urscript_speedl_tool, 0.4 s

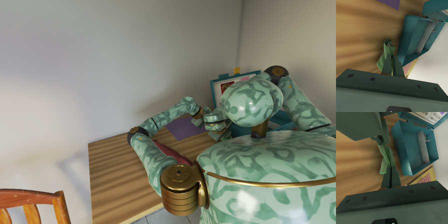R 248 445 701, 42 68 60, 69 -67 27, 3. L 212 446 778, 66 74 15, 70 -67 25, 7. Base. Camera 544, -3 40 92, 100 8 0

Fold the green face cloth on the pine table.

speedl(in_tool([0.002, -0.058, -0.001, 0.08, -0.01, 0.03]), a=5) # right
rq_move(255) # right
speedl(in_tool([-0.001, -0.058, -0.001, 0.08, 0.01, -0.01]), a=5) # left
rq_move(239) # left
set_base([0.000, 0.000, 0.000])
